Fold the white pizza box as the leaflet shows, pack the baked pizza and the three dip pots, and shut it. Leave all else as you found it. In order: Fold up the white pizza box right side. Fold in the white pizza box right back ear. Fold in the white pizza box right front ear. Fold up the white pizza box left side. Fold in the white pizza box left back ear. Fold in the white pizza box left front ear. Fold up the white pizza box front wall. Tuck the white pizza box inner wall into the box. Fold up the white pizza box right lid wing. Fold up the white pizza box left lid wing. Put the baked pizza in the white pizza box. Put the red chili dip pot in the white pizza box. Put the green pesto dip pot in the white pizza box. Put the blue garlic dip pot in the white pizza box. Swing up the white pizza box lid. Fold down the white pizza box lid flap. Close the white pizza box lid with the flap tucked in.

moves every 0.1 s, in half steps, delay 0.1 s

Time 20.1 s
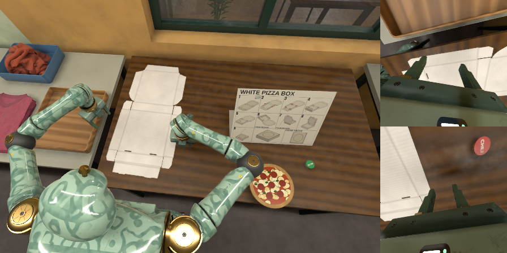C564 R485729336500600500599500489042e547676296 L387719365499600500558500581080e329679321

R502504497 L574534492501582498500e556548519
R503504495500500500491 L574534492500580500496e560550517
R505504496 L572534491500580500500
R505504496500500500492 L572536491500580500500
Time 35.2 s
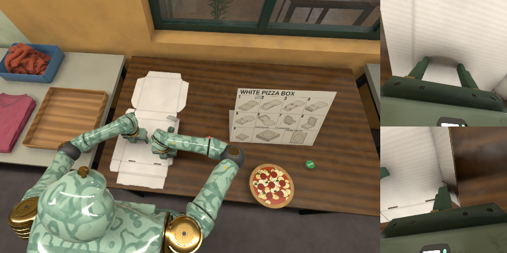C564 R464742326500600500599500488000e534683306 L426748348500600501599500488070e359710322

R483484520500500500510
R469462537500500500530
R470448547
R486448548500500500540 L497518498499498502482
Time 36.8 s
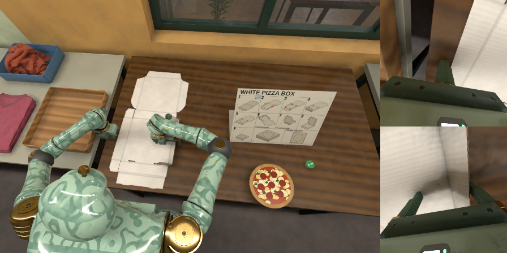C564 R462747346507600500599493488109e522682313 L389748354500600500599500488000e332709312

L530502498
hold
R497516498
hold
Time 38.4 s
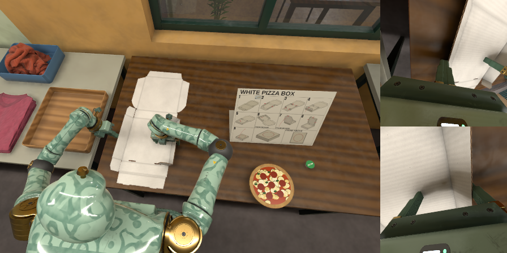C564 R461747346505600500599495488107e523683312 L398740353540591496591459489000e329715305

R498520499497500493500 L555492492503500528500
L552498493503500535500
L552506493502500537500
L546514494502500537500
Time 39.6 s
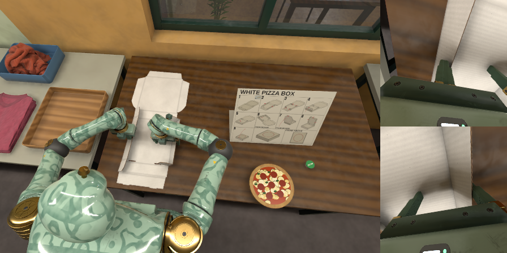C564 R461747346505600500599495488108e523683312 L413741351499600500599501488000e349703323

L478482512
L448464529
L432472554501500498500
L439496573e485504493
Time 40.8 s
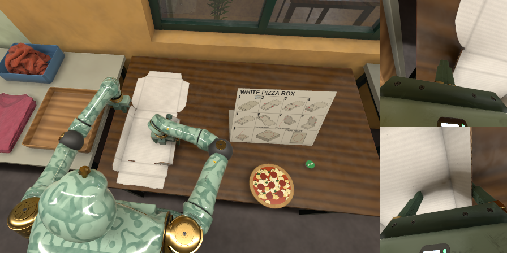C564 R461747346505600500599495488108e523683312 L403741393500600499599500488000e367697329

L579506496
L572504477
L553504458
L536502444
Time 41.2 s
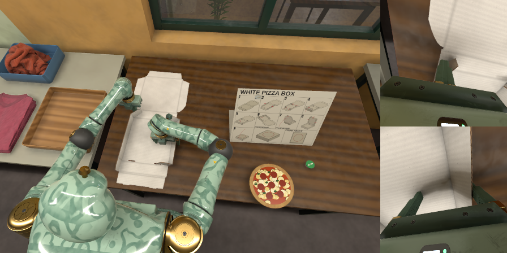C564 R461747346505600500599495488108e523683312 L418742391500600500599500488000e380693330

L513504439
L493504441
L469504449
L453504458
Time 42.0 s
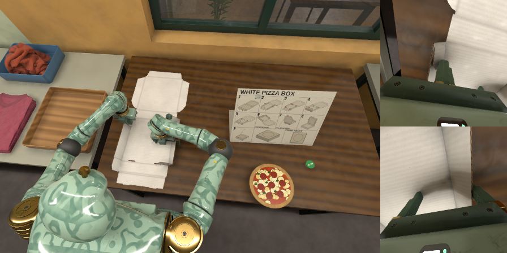C564 R461747346505600500599495488108e523683312 L412741372500600501599500488000e361706325

L492454409
L479446411
L463462410
L452482408
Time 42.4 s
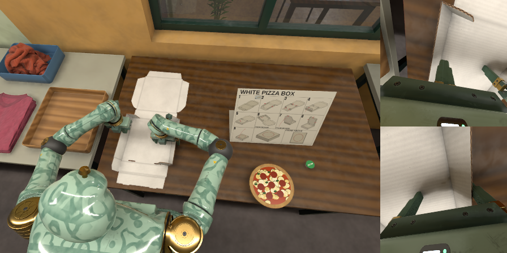C564 R461747346505600500599495488108e523683312 L409731354500600502599500488000e348700325

L447496404
L445504403e430492465
L449516406e438506460
L457530408
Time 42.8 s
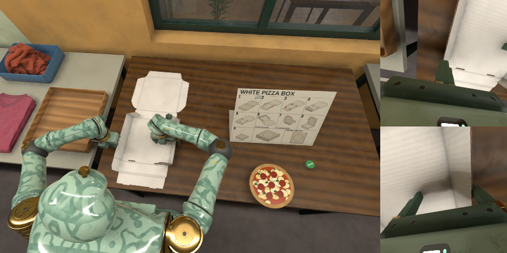C564 R461747346505600500599495488109e522683312 L399730333500600501599500488000e332696319

L468550413
L482564420
L523550439
L563526462
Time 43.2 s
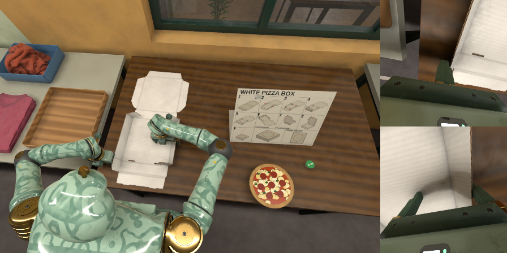C564 R461747346505600500599495488108e523683312 L393740315500600500599500488000e323702310

L580508490
L575504510e577510540
L561504532
L548502547
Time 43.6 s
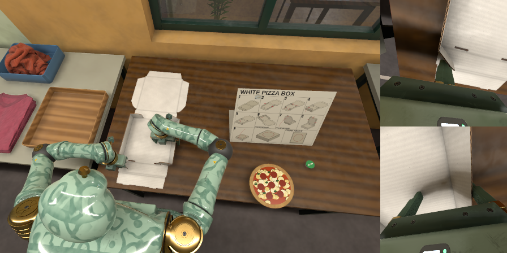C564 R461747346505600500599495488108e522683312 L409742314499600500599501488000e337705318

L528502560
L508502562
L484504559
L466504554
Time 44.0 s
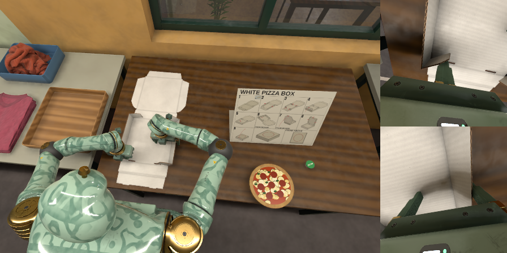C564 R461747346505600500599495488109e522683312 L413741326500600500599500488000e344705320

L465504540
L477504525
L490504512
hold
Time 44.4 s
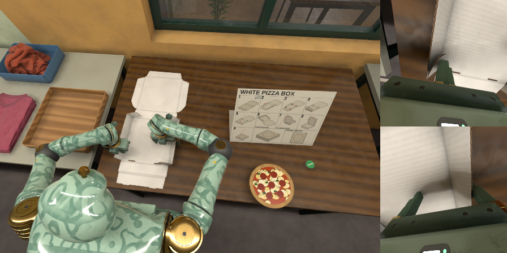C564 R461747346505600500599495488109e522683312 L408742333500600500599500488000e339705318

hold
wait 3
L499506502
hold
hold
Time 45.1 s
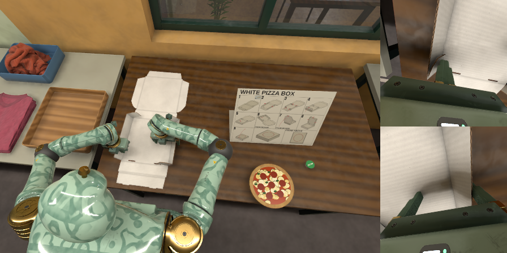C564 R461747346505600500599495488109e522683312 L407742333500600500599500488000e339705318

hold
R499518497 L519482515e523490517
L537460524
R501516498 L543442522
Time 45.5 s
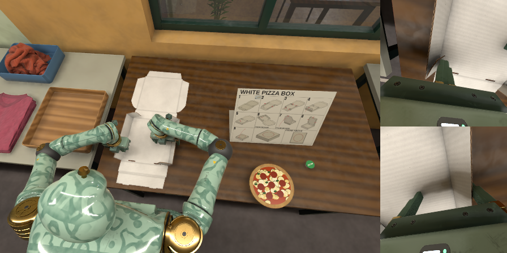C564 R461747346505600500599495488108e522683312 L410739335500600500599500488000e340705319

R502514501 L535440508
R504514517 L528466471
R505514537 L530500431
R509514549 L530518412
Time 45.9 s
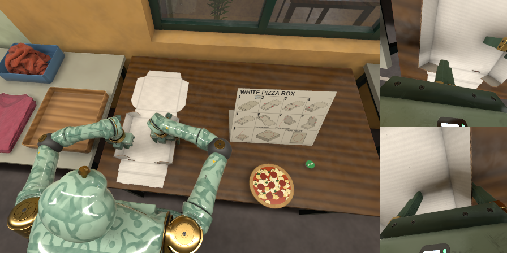C564 R461747348505600500599495489110e522683313 L417730332500600500599500488000e347695326

R513514551 L531522411e531512503
R513514551 L529530414e533522500
R513514551 L525542421e534532495
R513514551 L516562434e525550487
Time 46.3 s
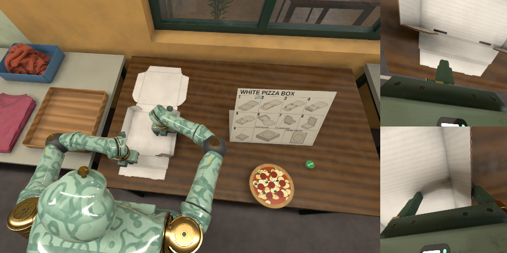C564 R462747358505600499599495489110e517682315 L423735314500600501599500488000e353697327

R512516548 L511574450e513564475
R508518531 L506568473
R507522512 L503550495
R504522493 L502526523
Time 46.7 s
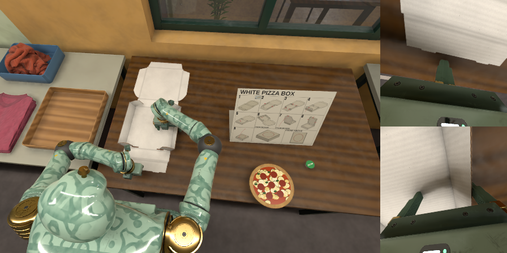C564 R463747365505600499599495489109e513682316 L425748305500600500599500488000e357708323

R504522486 L505508541
R502522485 L503504535
hold
R502522489495498492500
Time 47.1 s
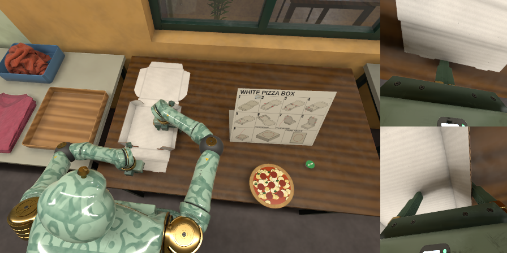C564 R463747365504600502599496487109e514682316 L426749309500600498599500488000e356710321

R502522489
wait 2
R502524489 L501496513
L502492511
R502526489 L502498501
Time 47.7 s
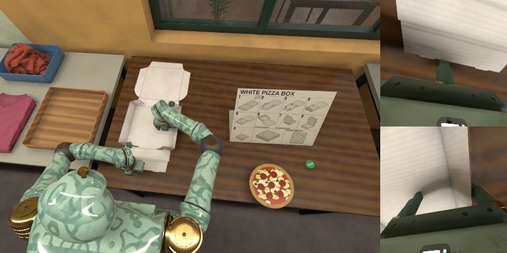C564 R463747364504600502599496486109e515682316 L426749309500600498599500488000e356710322

L500508493
L500510500
L500506514e498508496
L501494517506500499500e502498501
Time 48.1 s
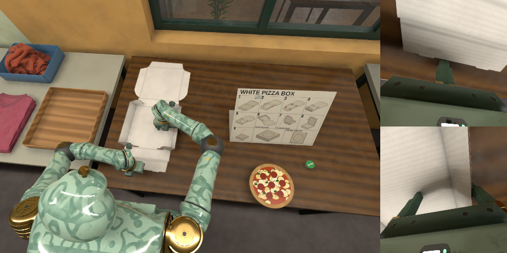C564 R463747364503600502599497486109e515683316 L426749308500600500599500488000e356710322

L502482515514500497500
L501466520524500496500
L503456525528500497500
L505448534530500498500
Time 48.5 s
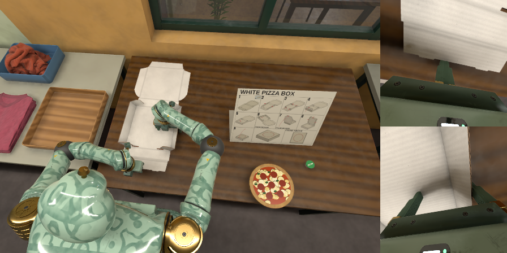C564 R463747364504600502599497486109e515683316 L426745309501600506599500487000e357707323

L504448543527500496525
L491452551517500492500e477472507
L476458556506500487540
L460472560492502479533
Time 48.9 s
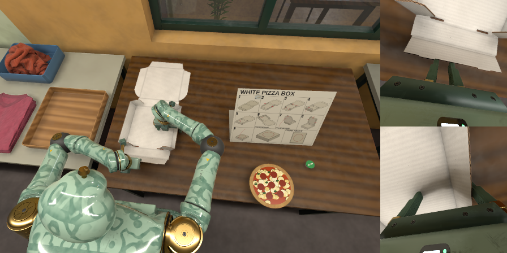C564 R463747364503600502599497486110e515683316 L426734316504597522599499487025e357698327

L451486561482504472536
L446502565478510472500
R503524492495496490491 L451512566478518472523e433564431
R498524492 L459522564481526471500
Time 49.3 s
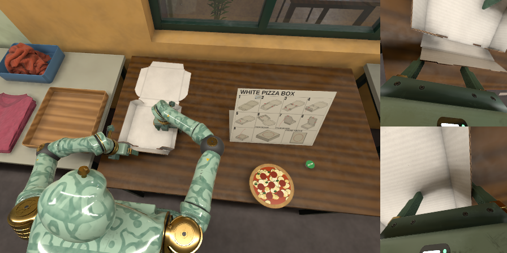C564 R463747364503600502599497486110e515683315 L417730328522597511597480484088e339707317

R495526492495496490483 L471526557485528471500
R494526494 L497518541491518480500
R496526495496498491491 L524510525496506491500
R492526495 L538506515
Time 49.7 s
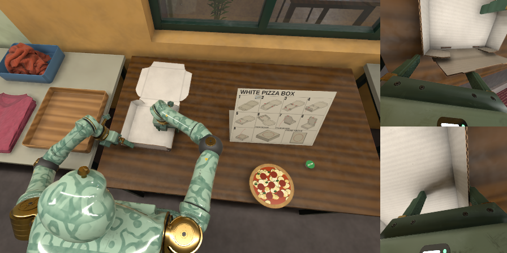C564 R461747364504600501599496487091e513683316 L411733338541591495587459471110e334717308

R494526494 L538500510
R494526494495498492500 L525500506
L511502505
hold
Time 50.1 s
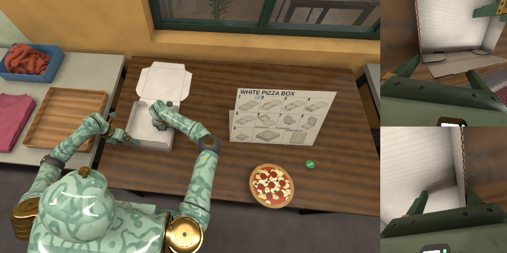C564 R461747364504600501599496487081e512682316 L418733340541591494586459471110e339717311

hold
L503502518497492501500
L503504535493486503500
L507510540492480509500
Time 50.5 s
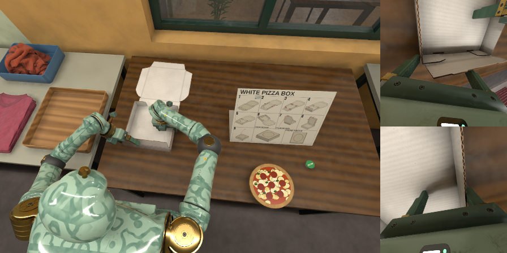C564 R460747364505600501599496487081e512682317 L418733341541591494587459473110e340717311

L509518534495478516500
L508524531499484521500e533486523
L508524531502492523500e537486524
L508526531504498519500
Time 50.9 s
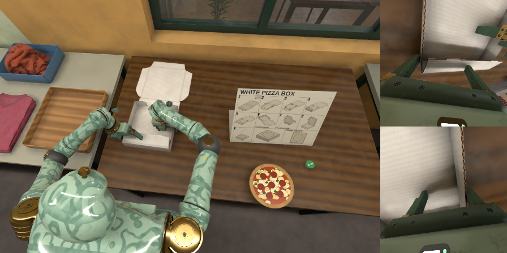C564 R460747364505600501599495487081e512682317 L420735348534594495593466485110e345714316

L508528529503498514500
L505532518504498517500
L501534506505498522500
L496532495504500527500
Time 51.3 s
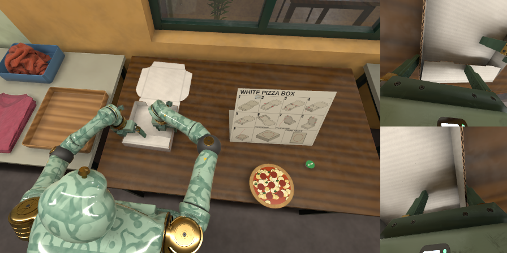C564 R460747364505600501599495487081e512682317 L421740353522597496596477486110e351712319

L491528487503500525500
L489522481503500521500
L489518476502494515500
L489514469501468513500
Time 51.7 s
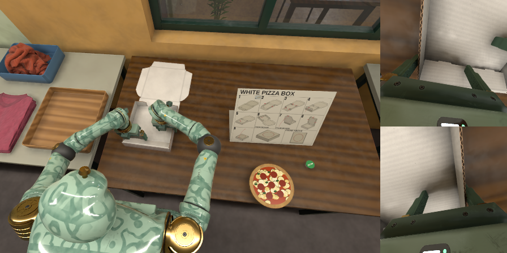C564 R460747364505600501599495487080e512682317 L420744351507600499599493486110e353709321

L489512462500442512500
L492510464500436507500e488482507
L499510471498444503500e493490503
L505510474497452501500e498492503
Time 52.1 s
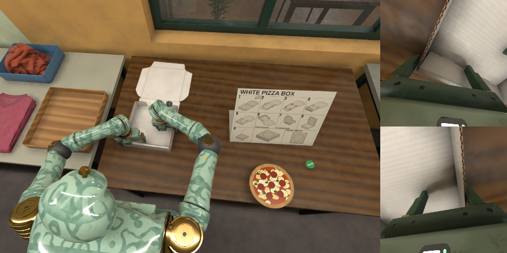C564 R460747364505600501599495487081e512682317 L418745344501600501598499519110e350706322

L506508475497454501493e500490504
L512508477499454502500
L517508480499454502486
L524508482497454501500
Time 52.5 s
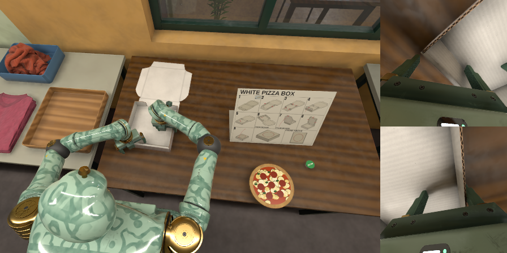C564 R460747364505600501599495487080e512682317 L420746340500600501585499553110e350704323

L526508486497452501460
L538510489497438501472
L548512492496426500466e545490512
L553512503497424498500e547492511
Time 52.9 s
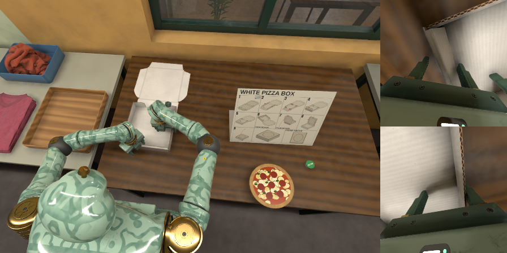C564 R459747363504600500599496488081e511683317 L425747337500600501558499581069e355701326

L546514503496432500460e542494508
R508526505 L528510504497458501500e527494506
R506526506 L515510495498486499500
R503526507 L510508492505500496500
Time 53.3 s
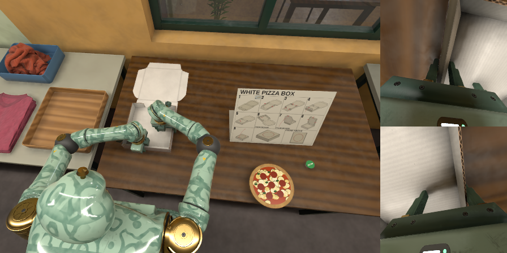C564 R459747364504600500599496489081e511682317 L433747339499600502514498599023e362699327

R505526508 L506510490512504496500
R505526508 L505510489504504498500
R505526508 L505510489493504500500
R507526512 L506510487490504501500
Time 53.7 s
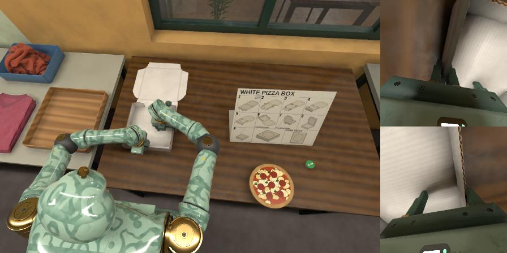C564 R459747364504600499599496489081e511682317 L433747338501600507512493599011e361699327

L504510486490506501500
hold
R507526512 L504510486493506500500
hold
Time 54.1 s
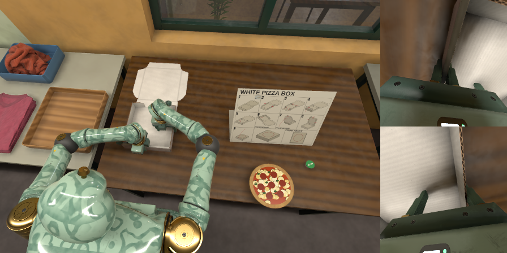C564 R459747364504600499599496490081e511682317 L433747338500600502512498599010e362699328

hold
hold
R507490504504506490511 L503508495498500499500
R508452498503504492492 L502508501498496499500
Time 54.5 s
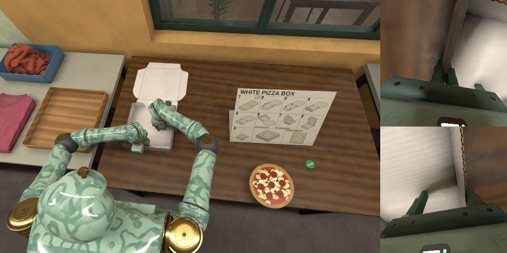C564 R459747364504600498599496491081e510682317 L433747337500600501512499599009e362699328

R504422486502490504500 L498508503500496500500
R498416473503472518472
R494442454504456524500
R483468434504446524474 L501510498
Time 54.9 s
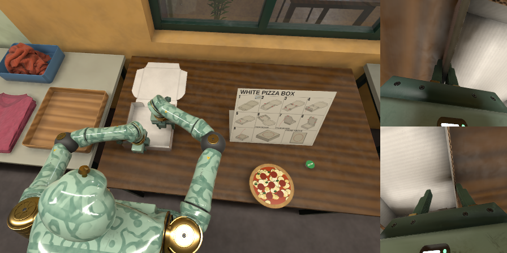C564 R461735362500600501600500499051e517675315 L433747338501600501509499600009e361698328

R486490422509440523500
R487502416511438524475
R489506413514438523500
R488506419515442521500
